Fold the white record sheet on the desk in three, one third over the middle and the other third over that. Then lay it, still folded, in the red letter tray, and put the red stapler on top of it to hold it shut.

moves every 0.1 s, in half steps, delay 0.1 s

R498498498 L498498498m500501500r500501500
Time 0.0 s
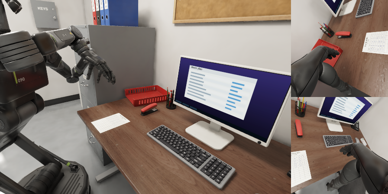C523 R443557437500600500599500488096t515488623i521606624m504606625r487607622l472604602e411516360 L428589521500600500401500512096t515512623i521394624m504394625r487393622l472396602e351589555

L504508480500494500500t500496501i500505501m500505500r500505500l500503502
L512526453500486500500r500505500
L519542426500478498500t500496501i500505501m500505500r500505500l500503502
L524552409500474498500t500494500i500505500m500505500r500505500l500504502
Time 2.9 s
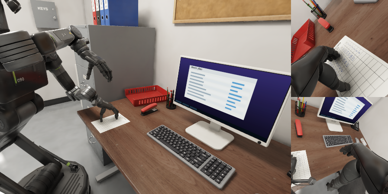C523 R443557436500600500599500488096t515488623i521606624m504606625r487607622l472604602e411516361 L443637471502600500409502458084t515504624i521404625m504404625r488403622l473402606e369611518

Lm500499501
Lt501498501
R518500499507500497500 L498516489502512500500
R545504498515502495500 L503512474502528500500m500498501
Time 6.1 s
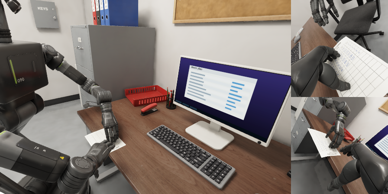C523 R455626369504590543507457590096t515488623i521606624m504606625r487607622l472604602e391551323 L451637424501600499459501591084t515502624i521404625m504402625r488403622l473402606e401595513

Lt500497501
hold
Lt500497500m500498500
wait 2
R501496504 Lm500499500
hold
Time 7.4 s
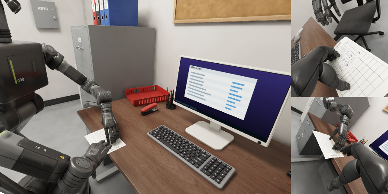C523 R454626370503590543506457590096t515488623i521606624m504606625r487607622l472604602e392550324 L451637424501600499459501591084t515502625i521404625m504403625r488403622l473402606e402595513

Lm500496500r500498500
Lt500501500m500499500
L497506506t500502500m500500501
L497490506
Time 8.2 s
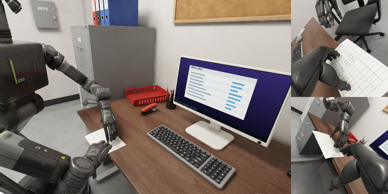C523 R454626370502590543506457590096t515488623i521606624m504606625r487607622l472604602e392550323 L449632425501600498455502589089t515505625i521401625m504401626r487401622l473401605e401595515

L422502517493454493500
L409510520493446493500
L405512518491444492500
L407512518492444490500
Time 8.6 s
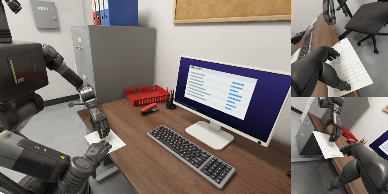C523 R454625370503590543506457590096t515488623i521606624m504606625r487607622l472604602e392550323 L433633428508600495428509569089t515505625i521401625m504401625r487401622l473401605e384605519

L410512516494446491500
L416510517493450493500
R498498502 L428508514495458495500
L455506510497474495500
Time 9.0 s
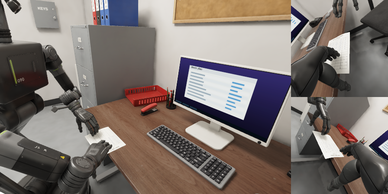C523 R454625370503590543506457590096t515488623i521606624m504606625r487607622l472604602e392550324 L417635431515599493410517540089t515505625i521401625m504401625r488401622l473401605e362614516

L483502503500490498500
hold
hold
hold
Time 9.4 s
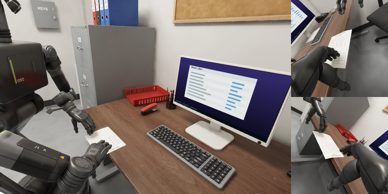C523 R454625370503590543506457590096t515488623i521606624m504606625r487607622l472604602e392550324 L415635431516598494408517536089t515505625i521401625m504401625r488401622l473401605e359614515

Lt507497501i500497499
Lt536476499i502484494m500489500r500496499l499499500
Lt556447485i503471486m500471495r499488497l497496498
Lt548424466i505465477m500459486r497469488l493488492
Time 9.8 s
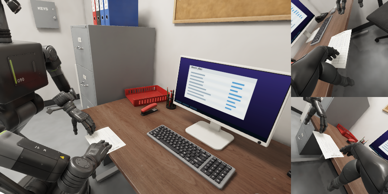C523 R454625370503590543506457590096t515488623i521606624m504606625r487607622l472604602e392550324 L415635431516599494408517536081t553482623i523384619m504387625r487395621l471399604e359614515

Lt510419454i504476482m500465483r496463481l491483487
Lt485443465m500477484r496472481l492484486
Lt479471482i501493493m501488489r498487488
Lt488490494r499495494l497496495
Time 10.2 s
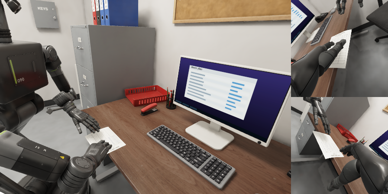C523 R454625370503590543506457590096t515488623i521606624m504606625r487607622l472604602e392550324 L415635431516599494408517536031t562400577i527359600m504349605r483358600l462381589e359614515

Lt493496498m500498497l498497496
Rt507504501i500503499m500501500 Li500499498
Rt537527501i501509496m500509499r500504499 Lt498499500i500500499
Rt557557487i503525486m500522495r498513495l497504497 Ll500499499
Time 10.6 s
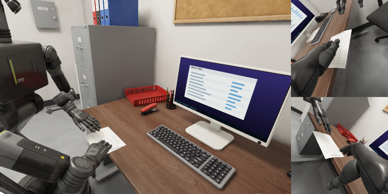C523 R454625370503590543506457590096t529495625i521609623m504609625r487608621l472604602e392550324 L415635431516599494408517536030t555396575i527357597m504347602r483356597l460378586e359614515

Rt549581466i505530479m500538483r496528485l494509493
Rt509586453i504527478m500534480r496530480l490516486
Rt485559465i503515485m500521484l491516485
Rt479529484m501509491r499510491l494510489
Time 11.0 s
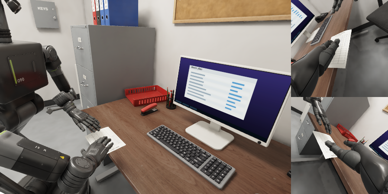C523 R454625370503590543506457590042t576585584i526637604m504648607r484638604l465615594e392550324 L415635431516599494408517536029t556396575i527357596m504347602r483356597l460377585e359614515

Rt487509496r499505495
Rt492504499l499503496
R495508517498498500500l499503497
R487524540
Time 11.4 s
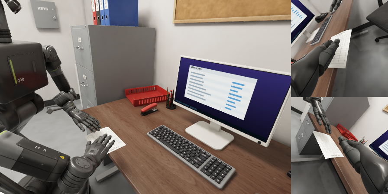C523 R454626371503591542506458590029t556603576i526640601m505653602r482645597l461621588e392550324 L415635431516599494408517536029t556396575i527357596m504347602r483356597l460377585e359614515

R478540567t500501499l499502497 L484498507504498501500
R474548579l499502497 L461500515509498504500e487502504
R472552587l500500499 L443504522513498506500
R473552585498500500500 L441506524515498505500
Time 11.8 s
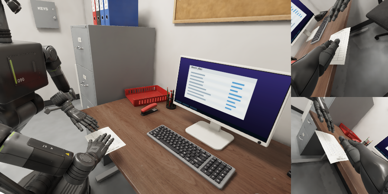C523 R449635385502591542505458591028t556604575i526640601m505653602r482645597l460623584e393555326 L408636434514599499408513536029t556396575i527357596m504347602r483356597l460377585e357615516

R474550577t500500499 L443510524516498503500
R476546569 L445512523516498501500
R481540551 L449518523514498499500
R483536538 L453520522515500497500
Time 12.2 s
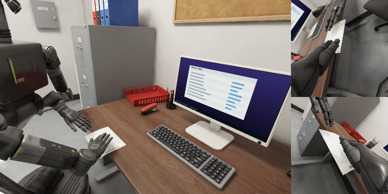C523 R445645399502591541505459591028t556604574i526640601m505653602r482645597l460622585e395561330 L398638439513599510407509536029t556396575i527357596m504347602r483356597l460377585e349615517

R486532522i500503496 L455524523515500495500
R489528514 L457528523515500495500e477494514
R495524505 L471534515513498494500e494496511
R498524502 L489540506511498496500e510500502
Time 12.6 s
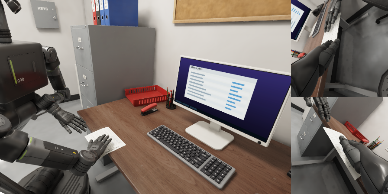C523 R442651402502591541505459591028t556604574i526640601m505653602r482645597l460622585e395565333 L390644443517597519407509536029t556396575i527357596m504347602r483356597l460377585e345614519

R500522500 L505540497509498497500e514504490
R502522502 L512534492506500499500e509504485
R500520500 L517526485e509506481
Ri500500499 L524516478
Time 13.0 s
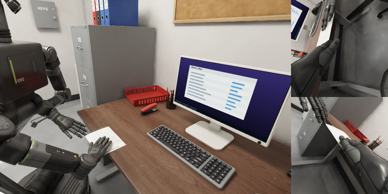C523 R443654402502590543505457590031t556603574i527644596m505655600r482646596l460622585e395569335 L391651442518595524407509536029t556396575i527357596m504347602r483356597l460377585e347615517

Ri500500498m499498502r500499501 L529508473500500498500
L532502471498500498500
Ri501500498m499497503r500498502 L529492477495500495500
R498508500494500501500i501499498m500497504 L521484487487500494500
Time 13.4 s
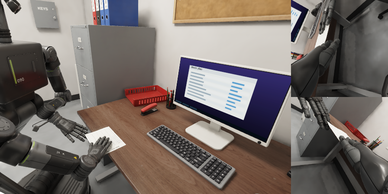C523 R443655402503590543505457590032t556603574i527645595m505655599r482646596l460623585e394569335 L397652436520595523407511536029t556396575i527357596m504347602r483356597l460377585e350616512

Ri501500498r500497503 L515478497479502490500
R498506500i501499498m499496505r500497504l500500501 L512478502473504491500
Ri500499500m499495506r500496505 L519482507469506490500
Ri499498503 L530494515467506490500
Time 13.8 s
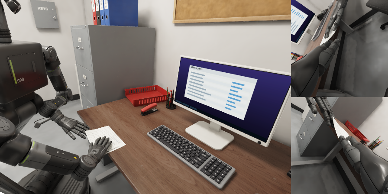C523 R443655402503590543505457590032t556604574i528645593m504656599r482647595l460624585e394569335 L400648435526596507409522536029t556396575i527357596m504347602r483356597l460377585e350614519

Ri499498504m500494507r500495505l500499501 L539500523469506492500e520470569
Ri499498504m500494507r500495505 L542500526474506495500e526470561
Ri499498504m500494507r501495505 L543488520484504497500e527476541
Rm500494507r501496505 L543478510492502499500e527488517
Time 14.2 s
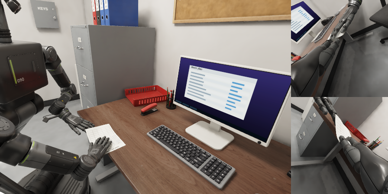C523 R443654402503590543505457590031t556604574i527644595m504655601r482645596l460623586e394569335 L408647439530595489412532534029t556396575i527357596m504347602r483356597l460377585e355609530

Rm500494507r501496505 L541470499
Rm500494507 L540472493
Rm500493507r501495505 L540476491
Ri499497503m500493507 L540482491502500502500
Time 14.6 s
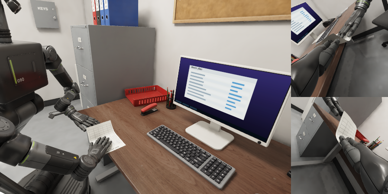C523 R443654402503590544505456590031t556604574i527644596m504654601r482645597l460623586e394569335 L416642438530595488412532534029t556396575i527357596m504347602r483356597l460377585e360608529

L544488494503502505500
Rr501496505 L548490494503504505500
L549494499503506507500
Ri499498503 L549494501503510507500e550482505
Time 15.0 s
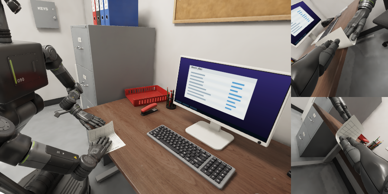C523 R443654402503590544505456590030t556604574i527644596m504654601r482645597l460623586e394569335 L424641437527596489412529536029t556396575i527357596m504347602r483356597l460377585e366608527

Rm500493507 L548498506503510509500e551476511
L543502508503510509500
Rr500496505 L537508509505510509500
Ri499497503 L531512510505510509500
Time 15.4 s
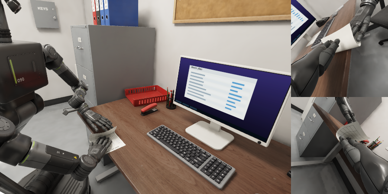C523 R443654402503590544505456590030t556604574i527644596m504653602r483645598l460623586e394569335 L433641438521597490413523543029t556396575i527357596m504347602r483356597l460377585e375604529

L523516508505506507500
Ri500497504r500497503 L515516505505502505500
Ri501497504m500493507 L508518501508500503500
L506518501508498503500i500500501
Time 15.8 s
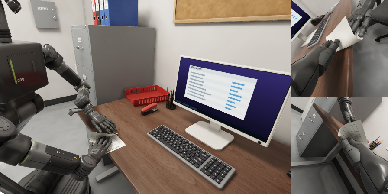C523 R443654402503590544505456590030t556604574i525644596m505653602r483645598l460623586e394569335 L436644439516598493414518547030t556396575i527356596m504347602r483356597l460377585e380602529

Ri502498502r499496504 L504520501
Ri503498501m499493508 L502526502i500501501
Ri503498502 L500526502502500500500i500501501m500500501
Rt500500501i503496503 L498518502i500502502
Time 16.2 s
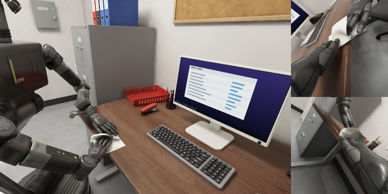C523 R443654402503590544505456590029t556604574i525644596m505653603r483645598l460623586e394569335 L437648439517598494413517547030t556395573i526355595m504345600r483356597l460377585e380603527

Ri504496504m500494506r499496503 L500516502
Rm500494506 Lm500502503
Rr499497503 Lt499501503i501503503
Rm499495506 Lm501503504
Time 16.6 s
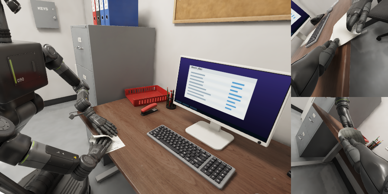C523 R443654402503590544505456590029t556604575i526643597m505653603r483644598l460623586e394569335 L437648439518598493414519547030t556395573i526355595m504344600r483356597l460377585e379603527

Ri504497503 Lt499502503i501503503m501504504
Rm499495505r498498503 Lt500502503
Rm499496505 Lt499502503i501503504
Lt498501504
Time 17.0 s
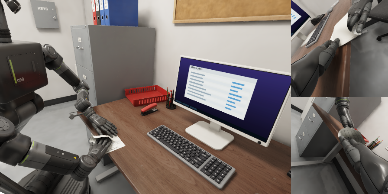C523 R443654402503590544505456590029t556604575i526643596m505653602r483645598l460623586e394569335 L437648439518598493414519547030t557396573i526356596m504345600r483356597l460377585e379603528

Ri504497504m499496504 Li502503504m501504504
Rm499495505
Ri505497504
Rm499496504 Li502502502
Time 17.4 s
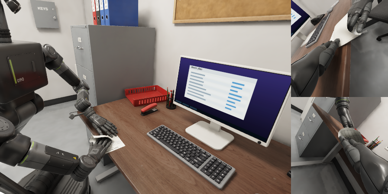C523 R443654402503590544505456590029t556604575i526643597m505653603r483644598l460623586e394569335 L438648439518598493414519546030t556396574i526357597m504346601r483356597l460377585e379603527

Rr498498502 Lt499502503m500504505
Rm499496503r498498501
Ri504497502m499496503 Lt498501503i502502502
Rm499496502 Lm500505505
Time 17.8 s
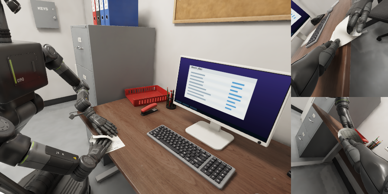C523 R443654402503590544505456590029t556604575i526643598m505653603r483644598l460623586e394569335 L438648439518598493414519546030t556397575i527357597m505346601r483356597l460377585e379603527

Rm498497502r498499501
Rm498499499 Li501501501m500505505
Rm498497502
Rr498498502 Lm500505506
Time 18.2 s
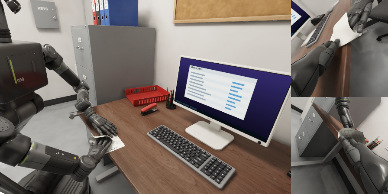C523 R443654402503590544505456590030t556604575i527644596m504654601r482645597l460623586e394569335 L438648439518598493414519547030t556396575i527357598m505346601r483356597l460377585e379603528

Rm499495504 Li501501501
R498502502t499500500m499495505 Lt499501502
R498492502m500494506r497498503 Li501501500
R498484502i505497504m500495506 Lt498501502m500506506
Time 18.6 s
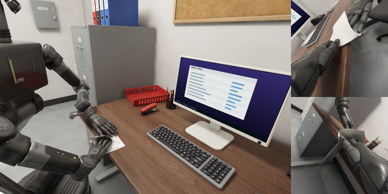C523 R443654402503590543506457590028t555604575i527642598m503652602r482644598l460623586e394568334 L437648439518598493414519547030t556396575i527357597m504346601r483356597l460377585e379603528

R498484502m500496505 Li501500501m500506507
R503486496t501500500r498501499 Li501500501
R510488488i505501498m501499502
R519488475500500500500i504503497m501500500r499503496 Lt498500502
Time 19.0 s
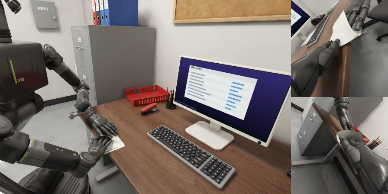C523 R443651401502591541505459591025t556604575i530639602m504648607r481642601l460623586e395566333 L437648439518598493414519547031t556397575i527356597m504346601r483356597l460377585e379603528

R526490466500502500500i500504495m501503497r499504496 L497512504i500501501m500507507
R529492461500504500500i498504496m500504496r500504496 Lm500507508
R529496461500504500500i497501498 Li500502502
R527498460500506500500i497500499m500502498r500501498 Lt499500500m500508509
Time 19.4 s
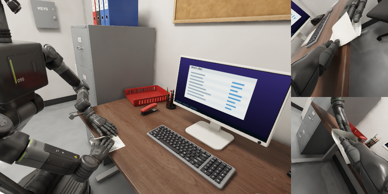C523 R449650393503591541507459591028t556604575i529643598m504652603r481646597l460623586e395565333 L437648439518598494414519547031t555397576i527356596m504345600r483356597l460377585e379604527

R525502462498506500500i498500499r501500500 Lt500499499
R522500465i499499500m500501499r501499500 Lt501499498m500509509
R517500473498502500500i500503496r501500500 Lm500510510
R512506480496502501500i500504495r500499500 Li500502502m501510510
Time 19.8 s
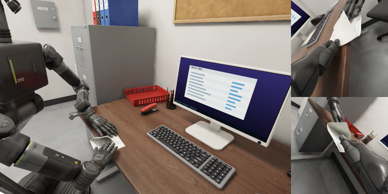C523 R453650387504592540509460591027t556604575i526639603m504653602r482644600l460623586e395566334 L438648439519598494414519547030t555396575i527356596m504345600r483356597l460377585e379604527

R506516487r500499500 Lt502501500
R503524494496500501500 Lt501501500i499501502m501511510
R500524500498500500500r500504495 Lm501511511
R498522500i500499500r499502498 Lt499500500
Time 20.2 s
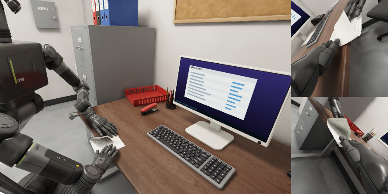C523 R454653385505592539510461591029t556604575i527643598m504653602r483644599l460623586e396569337 L438648439519598494414519547031t556397574i527356597m504345600r483356597l460377585e379603527

Ri500500499r499503496 Lm501511512
Ri500501498r499502496 L499504506499504506500i500502501
Ri500497502m500499502r499503496 L502494511493510503500m501512512
Ri500497502r499502496 L499490504491508494500m501512512
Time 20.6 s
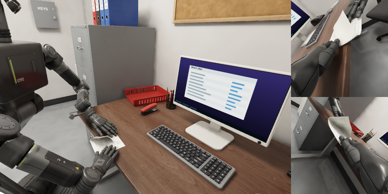C523 R454654384505591540510460591031t556604575i527645596m504655600r483646596l460623586e396570338 L438648439519598493415520548029t556396574i526358598m504347602r483356597l460377585e379603528

Ri500499499m500497504r499501496 L492492486488494486500i500499499
Ri500496502r500501499 L477502468487486481500m500505505
Ri500499499m500496505r500499501 L460510460487490479500i500499499m501500500e439538469
Ri500498501m499495506r500497504 L449514465489496480500m500494494e439530475
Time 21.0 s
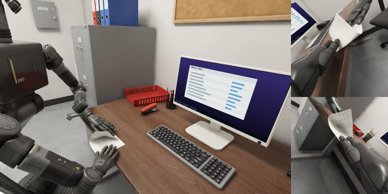C523 R454654385505592540510460591032t556604575i526645594m505656599r482648593l460623585e396570338 L436647436529595485416532543024t556396574i527357597m505357612r483356597l460377585e373606528

Ri501497502m499494507 L449516469493500484500m499492492
Ri501497503 L461520479495500491500m499493492
Ri501497504m499493507r501497503 L479528490m500496495
R498508500m499493508r501497503 L494534499m500498498
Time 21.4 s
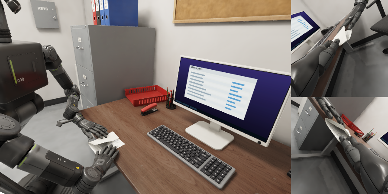C523 R454654385505592540510460591031t556604575i527644594m505656599r482646596l460623585e396570338 L427652430538591481419542541029t556396574i527357597m504348602r483356597l460377585e361611523

Rm499492508r501497504 L500532502
Ri500497505m498492508r501497504 L500524502
Ri500496506m498492508 L500518502r500501502
Ri500497505r501497503 L500504502i501503504m500503504
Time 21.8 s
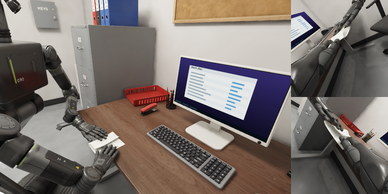C523 R454653385505592540510460591030t556604575i527644596m505654600r482645597l460623585e396570338 L427655430540590480420544540032t556396574i526354593m504344598r482353594l460377585e359612522

Ri500498503m499492508 L500486502m500504505r500503505
L502476498501500504500i501504505m501504506r500504505
Rm499492509 L505474495i500503504m500504504
Ri500497504r501497503 L513480486i499500500m500501500r500501500
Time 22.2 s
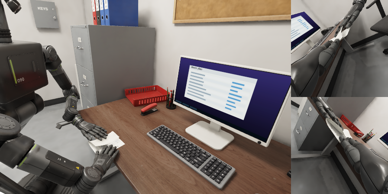C523 R454654385505591540510459591030t556604575i527644596m505654601r482645597l460623585e396570338 L427652430538590481419543540029t556396574i527358598m505347603r482356599l460377585e360612522

L521488471i500499499m500499498r500499498
Rm498492509r501497503 L525498464m500498498e531508465
Ri500498503 L525502462i500499499r500499499
Ri500498502m499491509 L519512471
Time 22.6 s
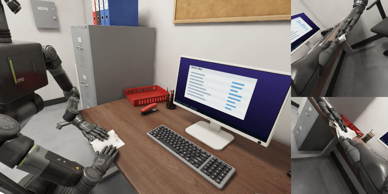C523 R454653385505591541510459591030t556604575i527644597m504654601r482645597l460623585e396570337 L432650423539590481419543540029t555396574i526356597m504347602r482355597l460377585e365613517

Ri501498501 L511526486
Rm499491509r501498503 L501536496i501501501
Ri501498501 L496540501r501503504l501500500
Ri501498501 L496538501i502504505
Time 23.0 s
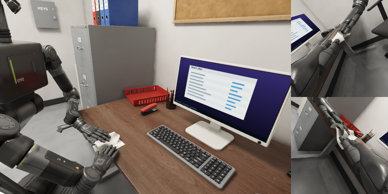C523 R454653385505591541510459591029t556604575i526643598m504653602r482644598l460623585e396570337 L433653421541589479420546540032t555396574i525353592m504345600r481351592l460377585e364614514

Ri502498500 Li502505507r502506507
Rr501499502 Li502506507m500502503r502506508
Ri502500497 Li503507508r501506508
Ri502499499r501498502 Lm501503503
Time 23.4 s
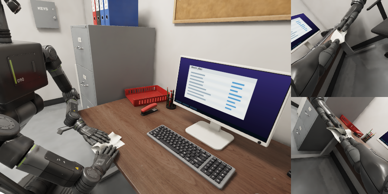C523 R454653385505591541511459591029t556604575i527643596m504654601r482645598l460623585e396570337 L433655421541589479420546540031t555396574i525355595m504345600r483353596l460377585e363614513

Ri501497502r501498502 Li503506507r501506507
Li503506506m500503503
Ri500499502r501499500 Li503506506m500503504
Ri500499502 L498504502i503506506r500506507l500499499
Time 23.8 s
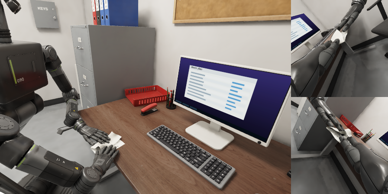C523 R454653385505591541511459591028t556604575i528642596m504653602r482644599l460623585e396570337 L433655421541589479420546539030t555396574i526356596m505346601r483354597l460378586e363614513

Ri499498503r501499501 L498490502i504506506
Ri499498504r501499500 L497484504505504507500m500503503r500506506
Rm500492509r501499499 L495484505m500501500l500498498
Ri499498503 L492486513501510504500i503501501m500498498r499503502
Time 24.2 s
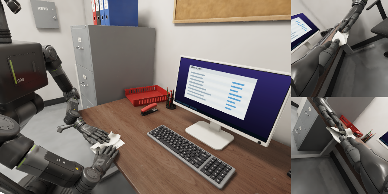C523 R454653385505591541510459590029t556604575i528643597m504654602r482645598l460623585e396570337 L433652422539590480420543541026t555396574i529362601m505349605r483359602l460377585e365614515

Ri499499502r501500497 L490488521502512502500i500498499r499501500
Ri498499502 L491490527502516500500i498496496m500499498r499499498l500501501
Rm500491509r500501499 L491492527500516500500i497496496r500496496
Rr499501501 L492492525500514500500
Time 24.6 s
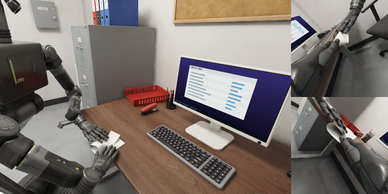C523 R454654385505591541510459591030t556604575i527644596m504654601r483645595l460623585e396570337 L430650426536591478424542549029t555396574i528358598m505347602r482358600l460377585e367610523

Rm501490509 L492494521500510502500r500497498
Rr499499502 L494494513500508500500r500499499
Ri499497503m501490510 L496496511500506500500
hold
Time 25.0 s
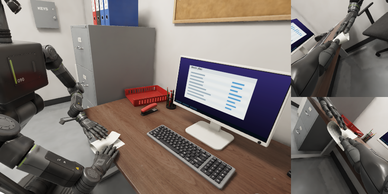C523 R454654385505591541510459591030t556604575i526644596m504654601r482645597l460623585e396570337 L429649429535591475427542554029t555396574i527357597m505347602r482356598l460377585e368607528

L499498504
Rm501490510
hold
Rm502490511
Ri500497503 L500492500501498504500e518492501
L502472498508496512500e537488498
